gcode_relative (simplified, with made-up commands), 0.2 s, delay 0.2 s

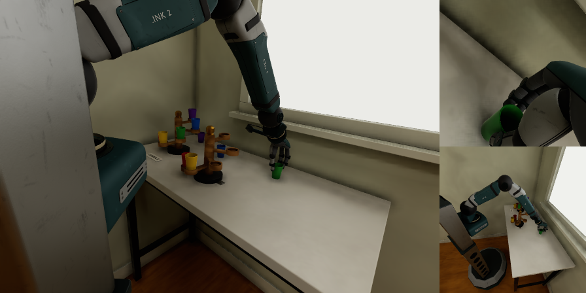R 490 -477 49, 0 0 -100, 65 -76 0, 34, tips 15 20 125, 21 68 126, 4 69 126. Base. Camera -238 -230 367, 94 -3 -33, -1 -100 6

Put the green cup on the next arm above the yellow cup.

G91 G1 X-9.8 Y7.9 Z14.6 A0.0 B0.0 C-0.3 S17.8
M100 (thumb) 0.8 6.3 -0.1
M100 (index) 0.1 0.6 -1.2
M100 (middle) 0.0 -2.1 -0.6
